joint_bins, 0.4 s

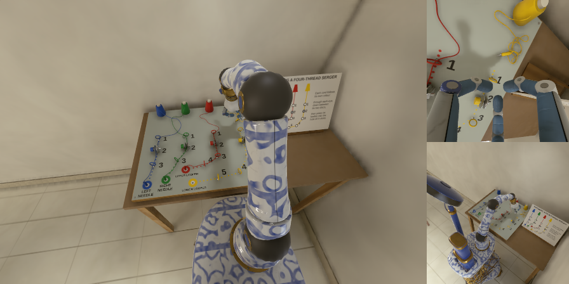R joints -7 28 -6 91 -17 50 104, 604 -45 891, 22 -27 -94, -6 -96 26, 21, tips 0 -18 133, 16 10 133, -16 10 133. Torso joints 408. Base. Head -6 51. Camera 16 142 1426, 62 -7 -78, -11 -99 0

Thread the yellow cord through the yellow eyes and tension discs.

113 170 99 100 113 100 188 39 128 128 128 128 128 128 128 128 128 128 128 128 128 128 128
